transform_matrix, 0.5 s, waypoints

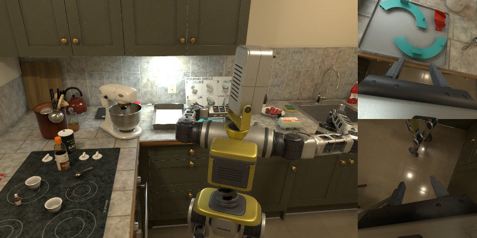R 416 -439 116, -35 27 -90, 60 80 0, 64. L 625 74 91, 57 23 -79, 39 -92 1, 64. Base. Camera -932 -31 842, 87 25 -42, 29 -96 1
right matrix: -0.721 0.598 -0.351 0.416 0.535 0.802 0.267 -0.439 0.441 0.005 -0.898 0.116; gripper: 0.064
left matrix: 0.726 0.385 0.569 0.625 0.307 -0.923 0.233 0.074 0.615 0.005 -0.789 0.091; gripper: 0.064
base: 0.000 0.000 0.000

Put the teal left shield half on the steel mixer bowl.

right matrix: -0.721 0.598 -0.351 0.416 0.535 0.802 0.267 -0.439 0.441 0.005 -0.897 0.116
left matrix: 0.729 0.369 0.577 0.672 0.289 -0.929 0.230 0.096 0.621 -0.001 -0.784 0.028
